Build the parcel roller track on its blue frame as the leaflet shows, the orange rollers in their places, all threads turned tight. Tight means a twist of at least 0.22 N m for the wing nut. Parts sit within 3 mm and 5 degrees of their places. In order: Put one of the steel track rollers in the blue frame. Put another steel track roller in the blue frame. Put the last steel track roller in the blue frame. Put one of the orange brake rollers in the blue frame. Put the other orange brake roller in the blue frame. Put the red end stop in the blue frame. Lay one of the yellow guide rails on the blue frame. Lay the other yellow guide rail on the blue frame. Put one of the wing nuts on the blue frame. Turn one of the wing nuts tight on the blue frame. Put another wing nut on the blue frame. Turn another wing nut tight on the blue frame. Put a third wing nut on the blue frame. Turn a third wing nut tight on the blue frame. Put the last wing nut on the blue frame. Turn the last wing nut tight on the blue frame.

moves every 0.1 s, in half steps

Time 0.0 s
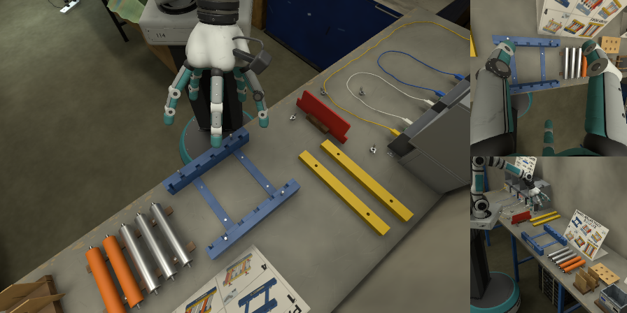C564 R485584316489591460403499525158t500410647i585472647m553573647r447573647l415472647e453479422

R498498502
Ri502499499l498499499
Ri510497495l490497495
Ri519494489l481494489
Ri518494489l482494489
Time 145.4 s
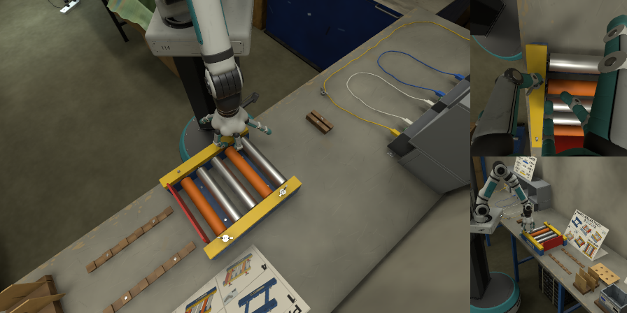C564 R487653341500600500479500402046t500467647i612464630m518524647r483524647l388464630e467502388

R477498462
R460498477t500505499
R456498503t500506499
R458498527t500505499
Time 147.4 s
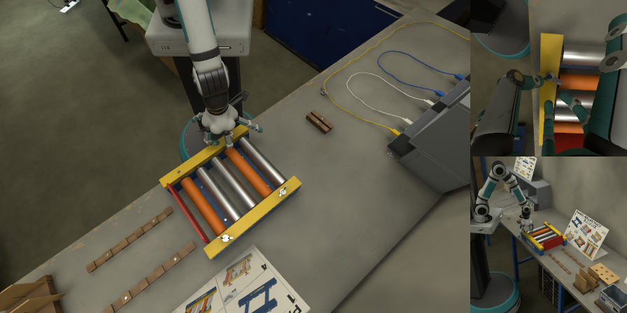C564 R481653345500600500479500402042t500474645i613464629m518524647r483524647l388464629e464501390

R541500491t500496502
R530498470t500496502
R509498457
R487498455
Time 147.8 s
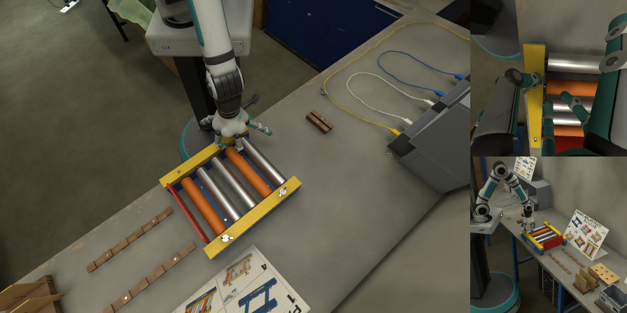C564 R487654341500600500480500402047t500466648i613464629m518524647r483524647l388464629e467503387

R466498467t500503499
R455498487t500505498
R455498515t500505498
R465498536
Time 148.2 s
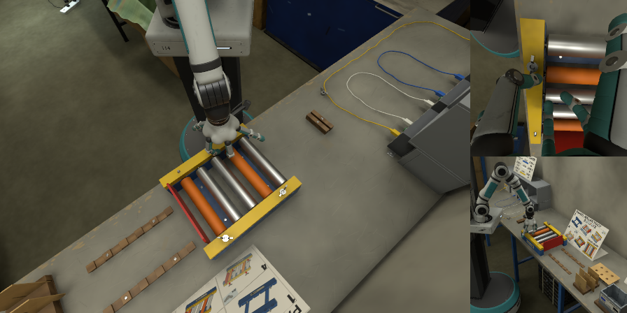C564 R480654337500600500479500402043t500471646i613464629m518524647r483524647l388464629e463503386

R489500545
R513500543
R532500528t500497501
R541500509t500496502
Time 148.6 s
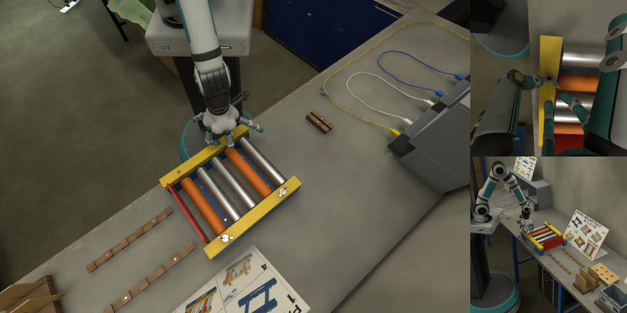C564 R481654345500600500479500402042t500474645i613464629m518524647r483524647l388464629e464501390

R537498485t500495502
R527498464
R503498456t500499500
R481498459
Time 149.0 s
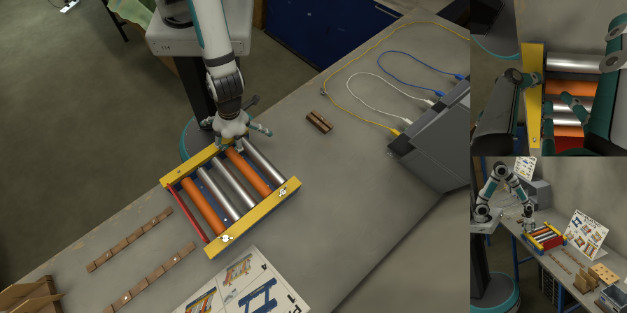C564 R487654340500600500480500402047t500465648i613464629m518524647r483524647l388464629e467503387

R464498473t500504499
R452498495t500506498
R456498521t500505498
R469498538t500504499
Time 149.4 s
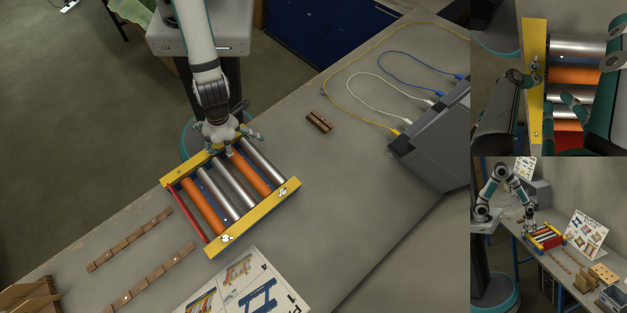C564 R479654338500600500479500402043t500471646i613464629m518524647r483524647l388464629e463503386

R495500546
R517500543t500498501
R532500526t500496501
R538500507t500494502
